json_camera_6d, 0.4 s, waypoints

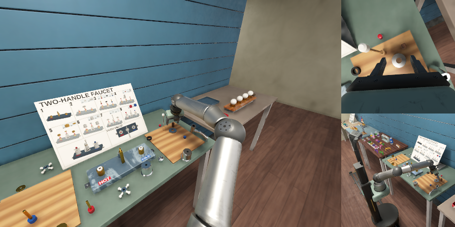R 14 60 936, -13 60 79, 95 -16 28, 68. Base. Camera 595, 0 -87 -49
{"arm": {"position": [0.014, 0.060, 0.936], "rotation": [-0.294, -0.785, 0.545, 0.946, -0.160, 0.281], "gripper": 0.068}, "base": [0.000, 0.000, 0.000]}

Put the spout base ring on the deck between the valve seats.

{"arm": {"position": [0.014, 0.113, 0.966], "rotation": [-0.299, -0.788, 0.538, 0.944, -0.164, 0.285], "gripper": 0.068}, "base": [0.000, 0.000, 0.000]}
